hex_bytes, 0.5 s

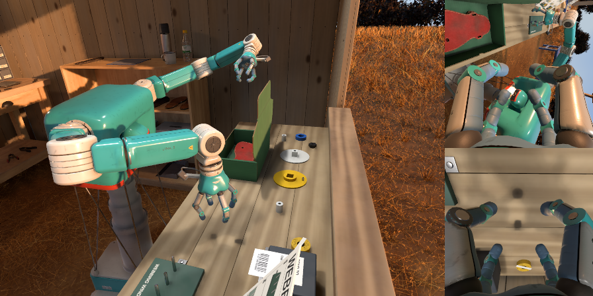R -39 501 620, 6 100 -2, 89 -4 46, 74, tips 0 -44 123, 44 0 123, 0 44 123, -43 0 123. L 77 269 1215, -26 51 -82, 57 -61 -55, 40, tips 0 27 123, 27 0 123, 0 -27 123, -26 0 123. Base. Camera 1401, -2 45 89, 100 5 0

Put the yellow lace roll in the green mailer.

7FF801801800800800684800800800800800800800800800800800800801800800800800800AE1800800800800800800800800800800800800B15800800
